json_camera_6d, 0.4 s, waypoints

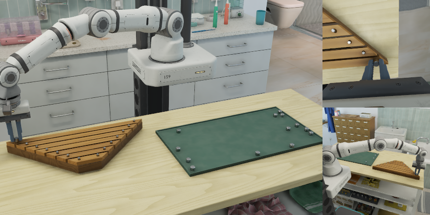R -483 98 1316, -1 89 45, -94 15 -32, 14. Base. Camera 746, 1 -89 -45
{"arm": {"position": [-0.483, 0.098, 1.316], "rotation": [0.354, 0.425, -0.833, -0.935, 0.153, -0.319], "gripper": 0.014}, "base": [0.000, 0.000, 0.000]}

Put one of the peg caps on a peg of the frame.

{"arm": {"position": [-0.483, 0.100, 1.317], "rotation": [0.354, 0.424, -0.833, -0.935, 0.153, -0.319], "gripper": 0.026}, "base": [0.000, 0.000, 0.000]}
